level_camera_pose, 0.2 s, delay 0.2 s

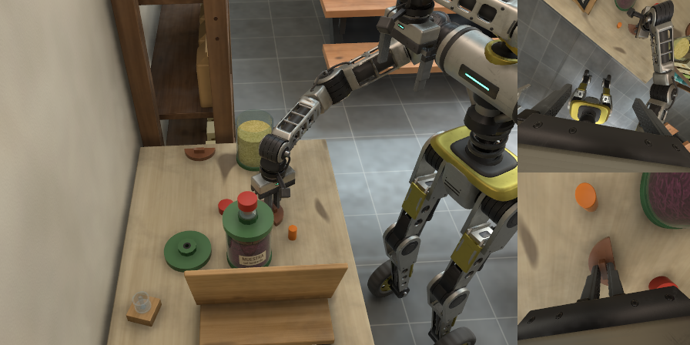R 31 1025 924, 0 100 0, -85 0 -53, 14. L 293 579 899, 0 100 0, -46 0 89, 110. Base. Camera 1053, 0 70 72, 100 1 0
R508756481500600500415500447014 L573645475500600500454500589110 B500500500

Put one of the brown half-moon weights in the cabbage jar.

R508753482500600500415500447000
